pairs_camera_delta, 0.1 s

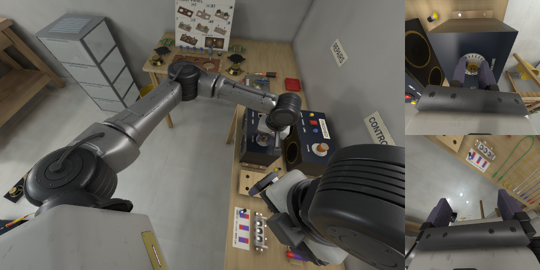R 138 144 267, 0 51 86, 54 73 -43, 94. L 245 13 580, 0 51 86, -93 -32 19, 27. Base. Camera 653, 0 -51 -86

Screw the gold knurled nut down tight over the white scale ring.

R: position x=+0 y=+0 z=+0 | L: position x=+0 y=+0 z=+0 rotation rx=+0.5 ry=-14.5 rz=-24.5
